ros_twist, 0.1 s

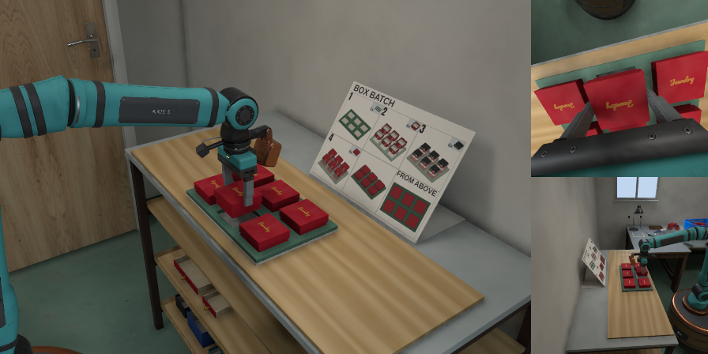R 660 125 96, -1 0 -100, -24 97 0, 88. Camera 348 -932 780, 30 81 -50, 94 -34 0

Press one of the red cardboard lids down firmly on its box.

twist: {linear: {x: 0.001, y: -0.004, z: -0.038}, angular: {x: 0.00, y: 0.00, z: 0.00}}
gripper: {position: 0.087}
